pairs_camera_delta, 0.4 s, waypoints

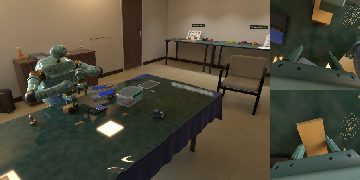R -577 150 1678, 1 93 37, -85 -19 49, 64. L -500 40 1772, 1 93 37, -85 -18 49, 82. Base. Camera 800, -1 -93 -38

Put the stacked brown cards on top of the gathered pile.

R: position x=+0 y=+0 z=+0 rotation rx=-0.4 ry=+0.5 rz=+0.1 grip=+16 | L: position x=+0 y=+0 z=-1 grip=-7 | base forward=+0 left=+0 turn_left=+0.0
